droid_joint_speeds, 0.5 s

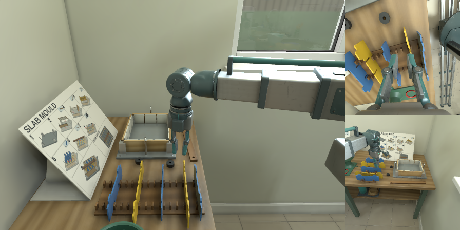R joints -70 88 96 86 0 -88 83, 266 604 141, 0 0 -100, -22 -98 0, 19. Torso joints 706. Base. Camera -334 623 567, 89 1 -45, 1 -100 1

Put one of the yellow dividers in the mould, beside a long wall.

[-0.15, -0.13, -0.026, -0.025, -0.01, 0.13, -0.18, 0.80, 0.000, 0.000, 0.000, 0.000]
